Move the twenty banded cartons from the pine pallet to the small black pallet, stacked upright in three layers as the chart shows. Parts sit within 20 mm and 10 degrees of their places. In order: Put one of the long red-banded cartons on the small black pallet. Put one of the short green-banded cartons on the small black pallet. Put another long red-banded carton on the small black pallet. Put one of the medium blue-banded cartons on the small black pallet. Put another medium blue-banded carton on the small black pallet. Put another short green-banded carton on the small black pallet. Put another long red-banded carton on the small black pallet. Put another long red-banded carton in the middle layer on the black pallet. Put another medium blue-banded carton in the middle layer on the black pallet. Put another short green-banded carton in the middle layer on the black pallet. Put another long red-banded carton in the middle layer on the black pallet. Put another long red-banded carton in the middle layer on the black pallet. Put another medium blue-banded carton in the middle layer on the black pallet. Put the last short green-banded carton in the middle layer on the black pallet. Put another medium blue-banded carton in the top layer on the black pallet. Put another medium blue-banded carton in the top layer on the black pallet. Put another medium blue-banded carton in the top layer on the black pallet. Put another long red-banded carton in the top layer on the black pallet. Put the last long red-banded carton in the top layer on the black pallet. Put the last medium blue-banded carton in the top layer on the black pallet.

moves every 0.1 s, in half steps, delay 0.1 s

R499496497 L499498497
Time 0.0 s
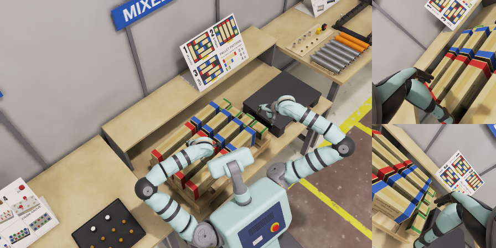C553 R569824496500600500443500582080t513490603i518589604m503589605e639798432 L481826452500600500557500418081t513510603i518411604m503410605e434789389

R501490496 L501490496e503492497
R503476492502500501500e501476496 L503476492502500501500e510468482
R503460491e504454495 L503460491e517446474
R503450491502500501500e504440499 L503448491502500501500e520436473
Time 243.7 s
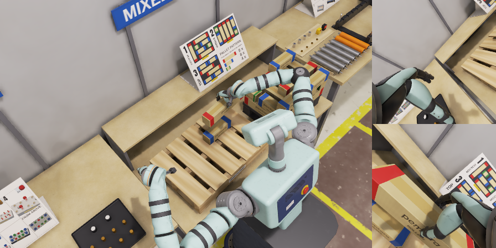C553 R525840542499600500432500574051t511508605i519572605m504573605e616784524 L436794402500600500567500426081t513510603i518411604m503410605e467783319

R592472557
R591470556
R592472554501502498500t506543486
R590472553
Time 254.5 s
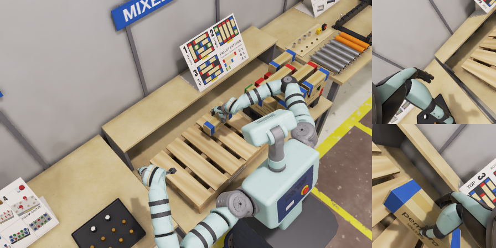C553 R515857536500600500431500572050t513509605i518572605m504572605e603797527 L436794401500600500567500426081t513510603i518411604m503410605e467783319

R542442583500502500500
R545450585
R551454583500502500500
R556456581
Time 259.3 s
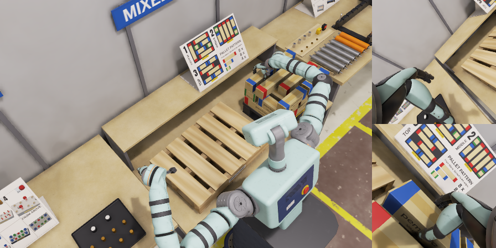C553 R578847593500600500435500576061t512504604i519577605m504578606e637791518 L436794402500600500567500426081t513510603i518411604m503410605e467783320

R499442497t500497500i499501500m500502500
R497416492t500502500i500497500m500497500
R490408471i500496500m500496500
R478412449
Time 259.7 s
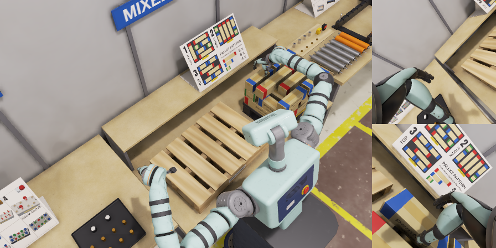C553 R577834592500600500435500576068t512499604i518580605m504580606e639786517 L436794402500600500567500426081t513510603i518411604m503410605e467783320

R468432429i500499500
R463452413
R462464410
R465470418
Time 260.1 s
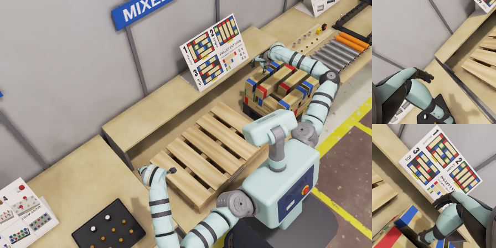C553 R568820574500600500435500576065t512500604i518578605m504578606e643782512 L436794401500600500567500426081t513510603i518411604m503410605e467783320

R473478438
R483486458
R491492478
hold
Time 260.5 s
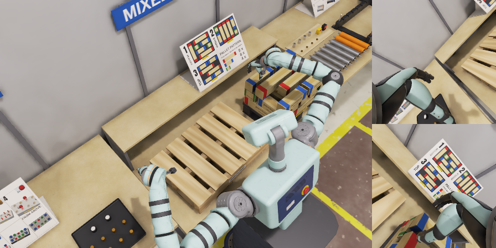C553 R564817564500600500435500576065t512500604i518578605m504578606e644780511 L436794401500600500567500426081t513510603i518411604m503410605e467783320

hold
hold
hold
hold
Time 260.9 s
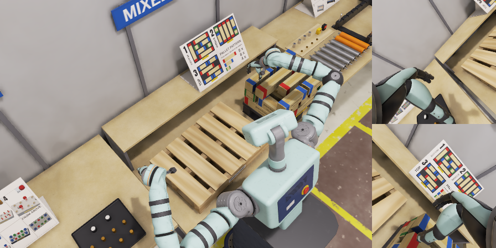C553 R564817564500600500435500576065t512500604i518578605m504578606e644780512 L436794402500600500567500426081t513510603i518411604m503410605e467783320

hold
hold
hold
hold
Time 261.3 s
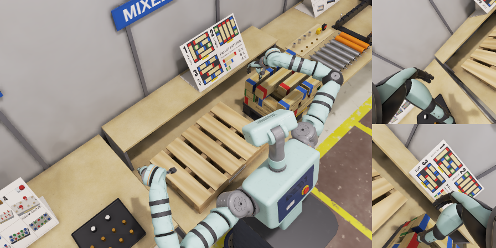C553 R564817564500600500435500576065t512500604i518578605m504578606e644780512 L436794402500600500567500426081t513510603i518411604m503410605e467783320

done
